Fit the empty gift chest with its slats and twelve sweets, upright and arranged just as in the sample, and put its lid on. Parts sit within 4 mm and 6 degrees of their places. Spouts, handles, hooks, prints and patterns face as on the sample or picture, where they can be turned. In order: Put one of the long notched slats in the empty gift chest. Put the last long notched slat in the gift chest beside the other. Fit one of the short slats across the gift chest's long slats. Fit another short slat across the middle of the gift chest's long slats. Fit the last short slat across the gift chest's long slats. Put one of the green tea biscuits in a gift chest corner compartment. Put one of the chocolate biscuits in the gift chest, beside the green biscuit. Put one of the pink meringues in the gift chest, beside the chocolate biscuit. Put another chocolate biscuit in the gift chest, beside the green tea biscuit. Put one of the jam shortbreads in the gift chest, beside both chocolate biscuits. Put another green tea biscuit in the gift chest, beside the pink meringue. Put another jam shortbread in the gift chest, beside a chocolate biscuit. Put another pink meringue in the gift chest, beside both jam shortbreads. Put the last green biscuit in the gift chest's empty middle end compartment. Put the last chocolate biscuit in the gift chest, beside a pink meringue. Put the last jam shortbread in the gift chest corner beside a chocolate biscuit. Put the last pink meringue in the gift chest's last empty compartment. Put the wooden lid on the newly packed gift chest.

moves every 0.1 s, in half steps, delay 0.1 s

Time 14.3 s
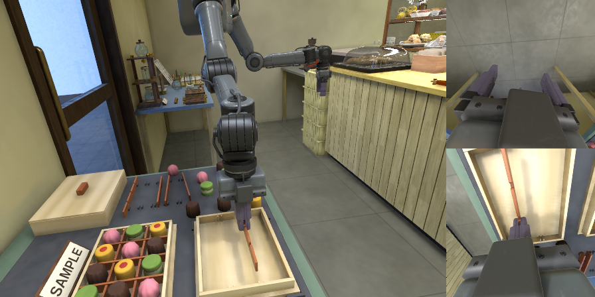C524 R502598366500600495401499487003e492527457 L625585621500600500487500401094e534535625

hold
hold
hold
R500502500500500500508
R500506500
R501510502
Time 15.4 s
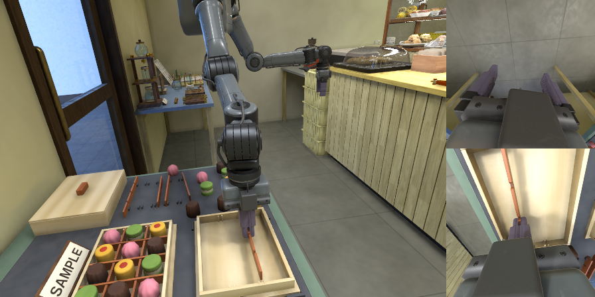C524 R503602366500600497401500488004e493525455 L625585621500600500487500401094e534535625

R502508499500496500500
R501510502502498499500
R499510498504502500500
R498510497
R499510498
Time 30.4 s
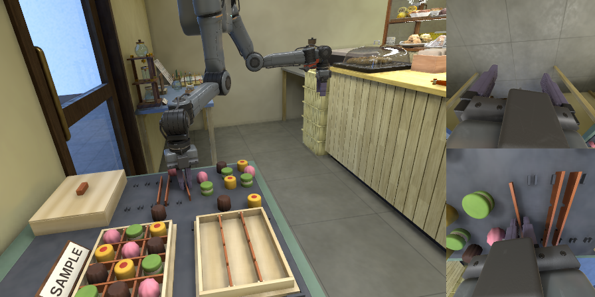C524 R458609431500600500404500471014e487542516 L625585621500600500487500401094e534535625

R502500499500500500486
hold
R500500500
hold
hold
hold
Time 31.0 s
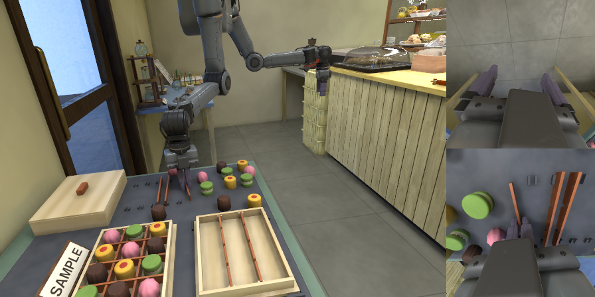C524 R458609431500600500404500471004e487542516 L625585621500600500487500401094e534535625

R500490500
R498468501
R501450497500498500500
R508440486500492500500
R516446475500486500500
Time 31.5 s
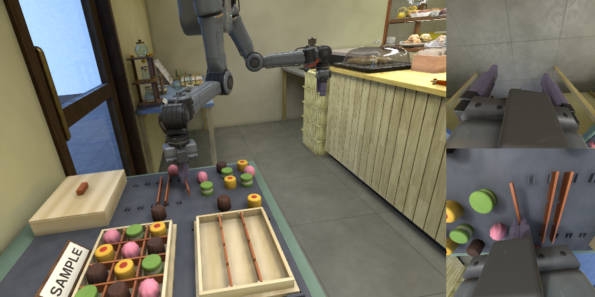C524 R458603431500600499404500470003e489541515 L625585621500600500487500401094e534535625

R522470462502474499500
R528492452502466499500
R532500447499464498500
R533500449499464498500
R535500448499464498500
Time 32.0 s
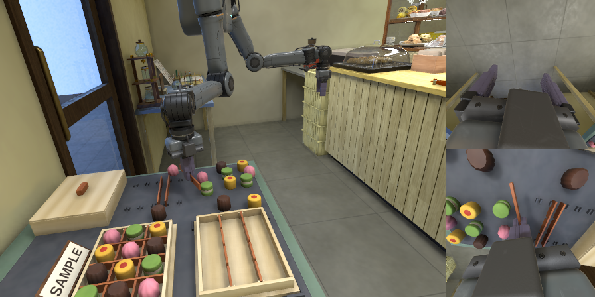C524 R465595420501600500415500448003e490542506 L625585621500600500487500401094e534535625

R534500446499464498500
R532500447497464499500
R532498447497464499500
R533498449499464498500
R534500446499464498500
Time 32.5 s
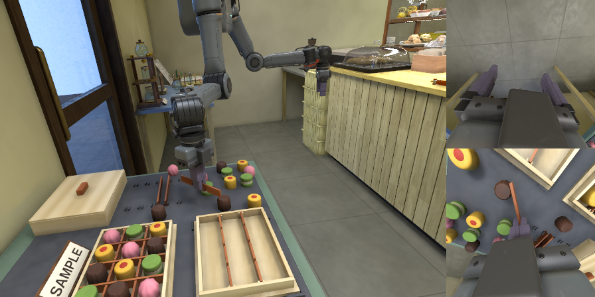C524 R474595406502600499438500422003e487542494 L625585621500600500487500401094e534535625

R534500446500464500500
R533500449500464500500
R533498449499464498500
R533500449499464498500
R534500446499464498500
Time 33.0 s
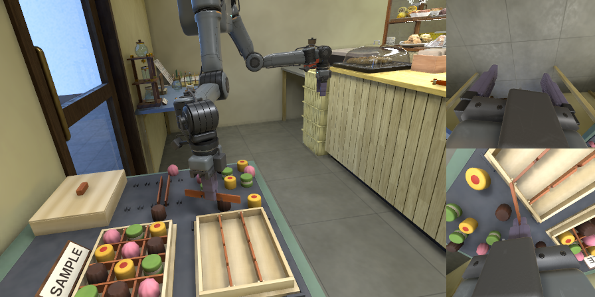C524 R483595392502600500468501405003e485538479 L625585621500600500487500401094e534535625

R532498447499464498500
R533498449499464498500
R530500453497464499500
R521502465497468499500
R516508475499476498500
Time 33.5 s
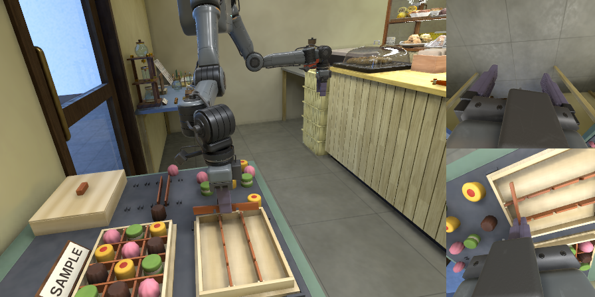C524 R492595378503600500502500400003e483532464 L625585621500600500487500401094e534535625

R512522481
R510526485
R503516494
hold
hold
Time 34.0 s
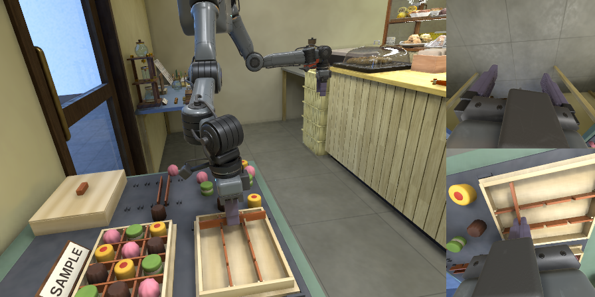C524 R495600373504600501513500401003e481528457 L625585621500600500487500401094e534535625

hold
hold
hold
R503500501
hold
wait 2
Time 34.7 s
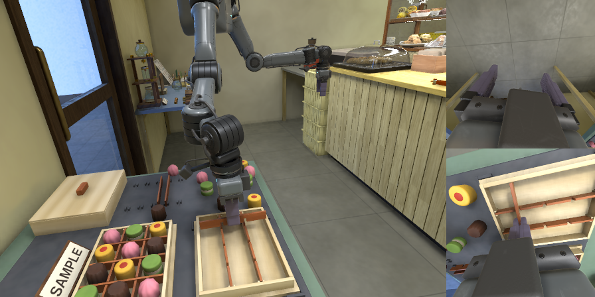C524 R495600373504600500513500401003e481528457 L625585621500600500487500401094e534535625

R500502500500500500508
R498506501
R498510501
R497510499
R497508499
R497508499
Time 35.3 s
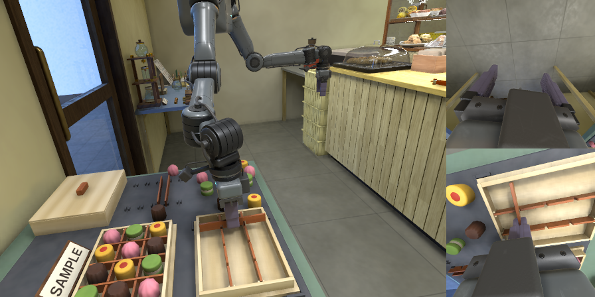C524 R495602373504600500513500401004e481528457 L625585621500600500487500401094e534535625

R498510501499500503500
R501512502499500505500
R503512501500500507500
R502512499
R499510498
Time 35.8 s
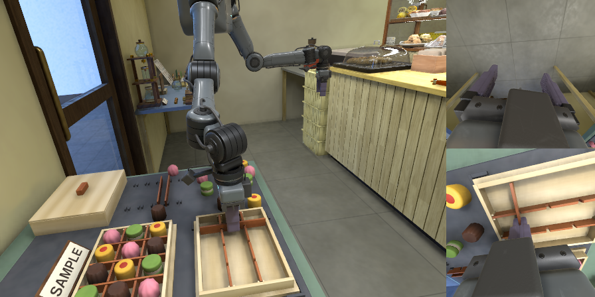C524 R495605373500600500513500401004e480528457 L625585621500600500487500401094e534535625

R498510501
R500508500
R500504500
hold
hold
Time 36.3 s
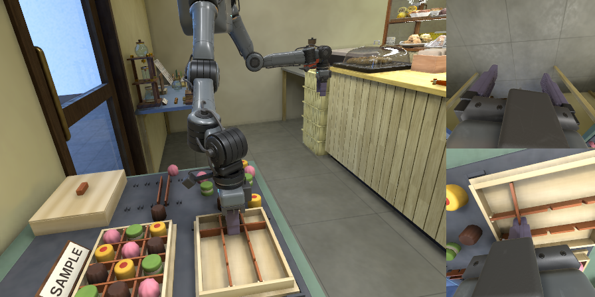C524 R495607373500600500513500401004e479527456 L625585621500600500487500401094e534535625

hold
R502500499500500500510
hold
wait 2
R500490500
R500468500
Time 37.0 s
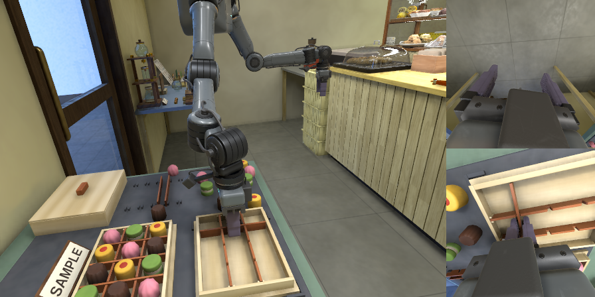C524 R495607373500600500513500401014e479527456 L625585621500600500487500401094e534535625

R498450504500502500500
R487444514500508500500
R477454527500518500500
R470476536502528499500
R464496542502534499500
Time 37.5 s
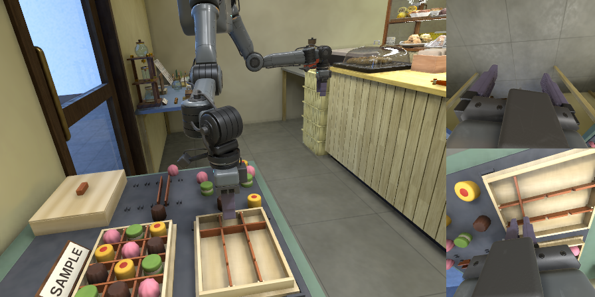C524 R492595376500600499506499400014e482531462 L625585621500600500487500401094e534535625

R460502544500538500500
R457502546501538502500
R458502547501538502500
R458502547500536500500
R458502547500536500500
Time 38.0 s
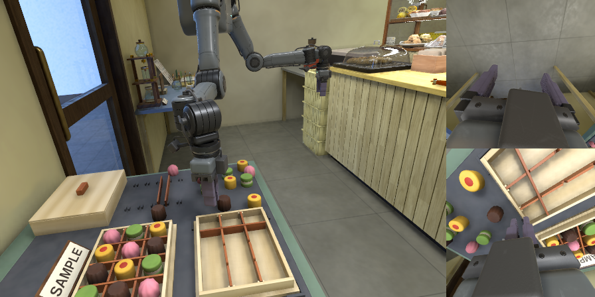C524 R482594388500600500472500404014e483537475 L625585621500600500487500401094e534535625

R459500545500538500500
R459500545500538500500
R460502546502536499500
R460502546503536501500
R459500545501538502500
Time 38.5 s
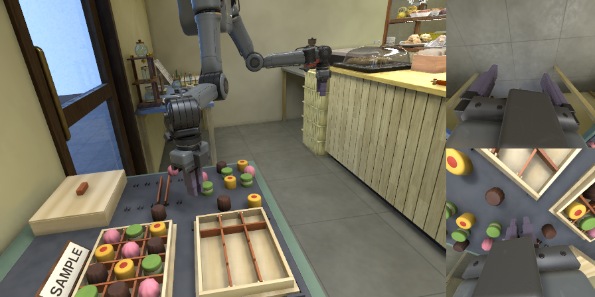C524 R470594401501600500440500420014e485541488 L625585621500600500487500401094e534535625

R457502546500538500500
R460502546500536500500
R460502546500536500500
R459500545500536500500
R457500546501536502500
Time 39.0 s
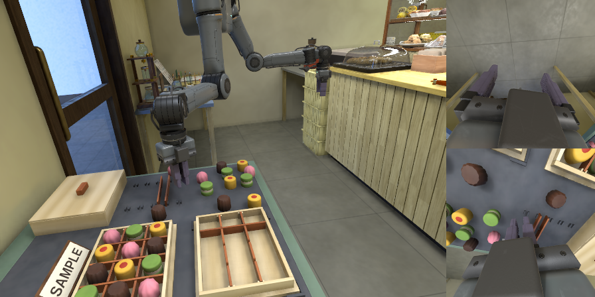C524 R459594413500600500416500446014e486542498 L625585621500600500487500401094e534535625

R460500546501538502500
R458502547500538500500
R462502543500534500500
R469500534500528500500
R476500526500520500500
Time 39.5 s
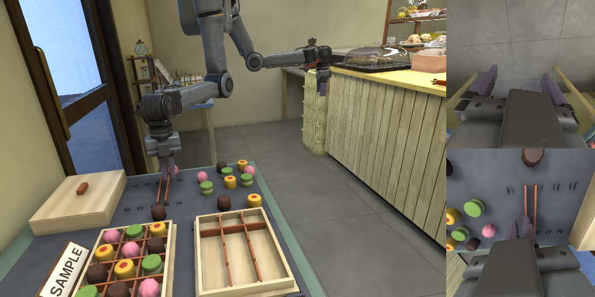C524 R447595425500600499403500478014e488542505 L625585621500600500487500401094e534535625

R488500511500510500500
R498500504
hold
R500500500
R501508497
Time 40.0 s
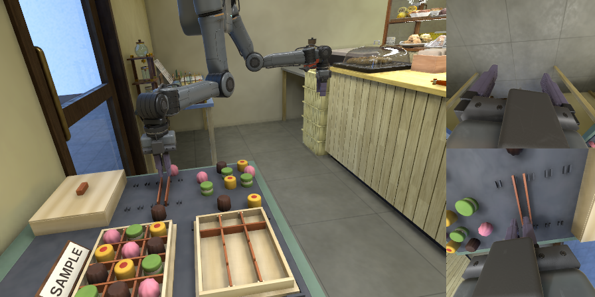C524 R444595429500600499401500487014e489542507 L625585621500600500487500401094e534535625

R502524492
R500538488
R499544491
R500544493
R502540496
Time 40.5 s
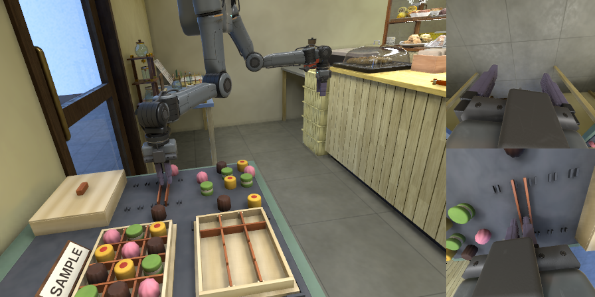C524 R444602427500600500401500487014e486542507 L625585621500600500487500401094e534535625

R502530499
R500516500
hold
hold
R500500500500500500486
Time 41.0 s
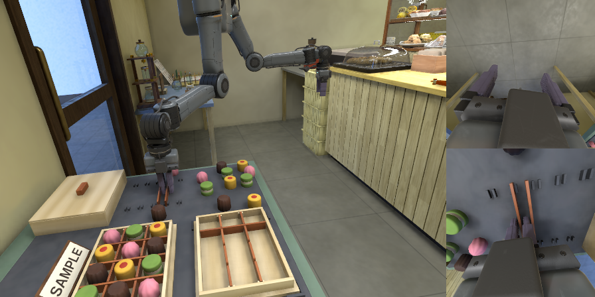C524 R444609426500600500401500487014e484542507 L625585621500600500487500401094e534535625

hold
hold
hold
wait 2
R500490500
R500466500
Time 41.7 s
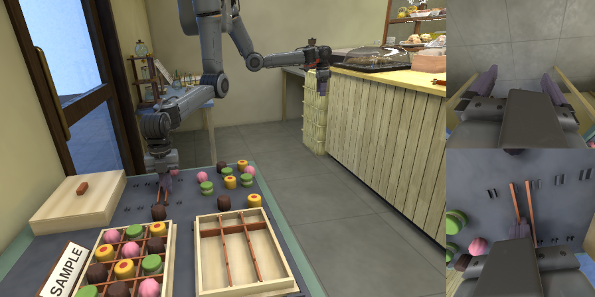C524 R444609426500600500401500487003e484542507 L625585621500600500487500401094e534535625

R502444496500502500500
R509432488500506500500
R518438478501514502500
R529466462501526502500
R538492450500534500500
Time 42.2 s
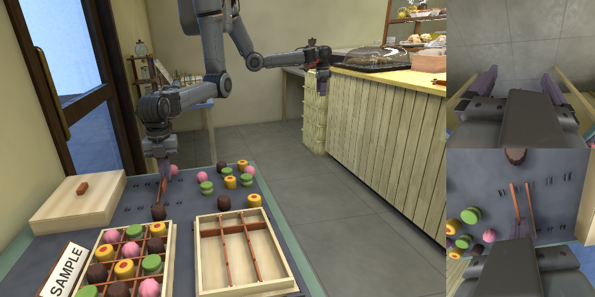C524 R446595424499600499400499492003e487542505 L625585621500600500487500401094e534535625

R542500446499536498500
R543500443498538501500
R543500443498538501500
R543500443498538501500
R543500443499538498500
